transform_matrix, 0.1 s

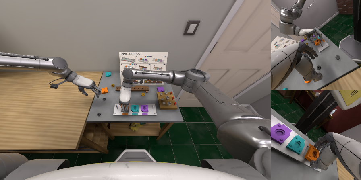R 456 74 52, 3 21 -98, -99 11 -1, 45, tips 14 20 134, 26 81 135, 7 81 135, -11 47 60. L 497 291 122, 0 0 -100, 0 100 0, 61, tips 12 -12 134, 26 -90 135, 7 -89 135, -11 -44 71. Base. Head 0 50. Camera 133 2 606, 64 0 -77, 0 -100 0
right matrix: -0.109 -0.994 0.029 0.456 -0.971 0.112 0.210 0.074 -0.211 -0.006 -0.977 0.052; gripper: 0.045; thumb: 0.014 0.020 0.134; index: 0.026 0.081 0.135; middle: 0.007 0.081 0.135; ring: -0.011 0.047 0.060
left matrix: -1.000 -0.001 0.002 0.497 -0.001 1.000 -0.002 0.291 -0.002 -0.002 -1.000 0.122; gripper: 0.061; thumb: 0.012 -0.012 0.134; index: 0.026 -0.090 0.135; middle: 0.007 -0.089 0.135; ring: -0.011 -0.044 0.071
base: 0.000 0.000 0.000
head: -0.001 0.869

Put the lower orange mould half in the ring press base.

right matrix: -0.007 -1.000 0.007 0.448 -0.979 0.008 0.202 0.070 -0.202 -0.005 -0.979 0.040; gripper: 0.030; thumb: 0.014 0.041 0.130; index: 0.025 0.071 0.133; middle: 0.006 0.070 0.132
left gripper: 0.062; middle: 0.007 -0.090 0.135
